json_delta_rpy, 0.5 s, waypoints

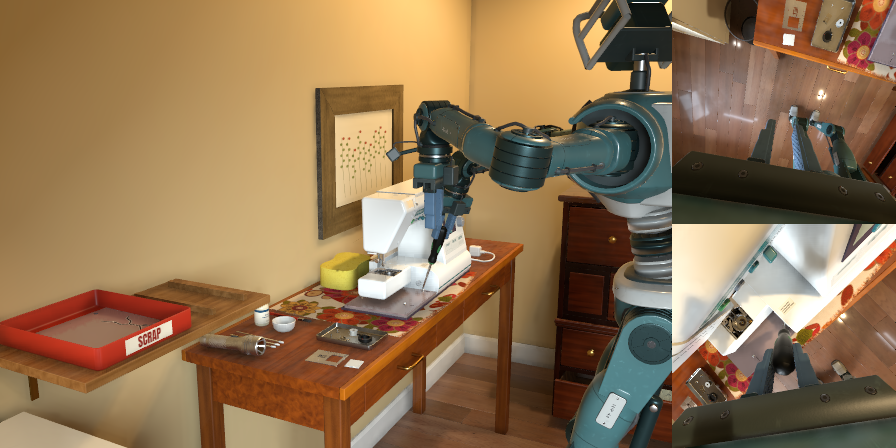R 523 -147 953, 30 -4 -95, -52 -85 -13, 25. L 358 328 1095, 1 0 -100, 1 -100 0, 24. Base. Camera -138 1598 1382, 48 -85 -21, -87 -49 -2

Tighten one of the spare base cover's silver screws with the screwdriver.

{"right": {"position": {"x": -0.7, "y": 0.4, "z": -1.5}, "rotation": {"roll": 16.8, "pitch": 7.9, "yaw": -59.8}, "grip": 0.00}, "left": {"position": {"x": 0.0, "y": -0.3, "z": -0.2}, "grip": 0.23}}
